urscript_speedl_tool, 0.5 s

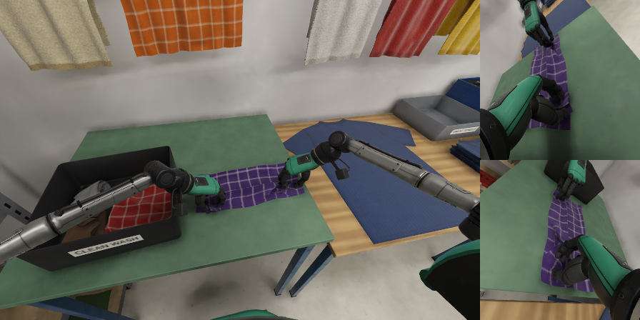R 188 542 422, -1 100 1, -100 -1 7, 21, tips 15 31 124, 23 68 125, 6 66 125, -10 41 61, -22 40 55. L -90 541 337, 0 100 1, -89 0 -46, 24, tips 15 -31 124, 23 -73 126, 6 -66 125, -10 -41 61, -21 -40 56. Base. Head -12 43. Camera 1417, 0 70 71, 100 -1 0

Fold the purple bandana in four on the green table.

speedl(in_tool([-0.002, 0.001, -0.033, 0.00, 0.00, 0.00]), a=5) # right
rq_move(199) # right
set_thumb([0.000, 0.000, 0.000]) # right
set_index([0.000, 0.000, 0.000]) # right
set_middle([0.000, 0.000, 0.000]) # right
set_ring([0.000, -0.002, 0.005]) # right
set_little([0.002, 0.000, 0.004]) # right
speedl(in_tool([0.002, -0.004, -0.034, 0.00, 0.00, 0.00]), a=5) # left
rq_move(192) # left
set_thumb([0.000, 0.004, 0.000]) # left
set_index([0.000, 0.003, -0.001]) # left
set_middle([0.000, 0.000, 0.000]) # left
set_ring([0.000, 0.000, 0.005]) # left
set_little([0.000, 0.002, 0.006]) # left
set_base([0.000, 0.000, 0.000])
set_head([0.00, 0.00])
